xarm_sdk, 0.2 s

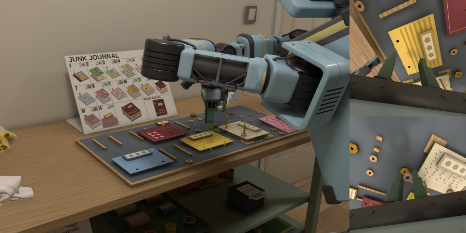R 520 74 87, 1 1 -100, -80 -60 -1, 19. L 392 243 98, 0 0 -100, 83 -56 0, 47. Base. Camera -486 1040 514, 76 -57 -32, -59 -81 3
right.set_servo_cartesian([520.4, 74.3, 86.6, -179.5, 0.0, -53.2])
right.set_gripper_position(150)
left.set_servo_cartesian([392.3, 242.6, 98.5, -179.9, 0.2, 56.2])
left.set_gripper_position(361)
base.move(0.0, 0.0, 0.0)

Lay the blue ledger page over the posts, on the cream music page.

right.set_servo_cartesian([480.9, 88.1, 111.7, -179.7, 0.0, -53.2])
right.set_gripper_position(1)
left.set_servo_cartesian([400.7, 294.1, 94.4, -180.1, 0.1, 64.2])
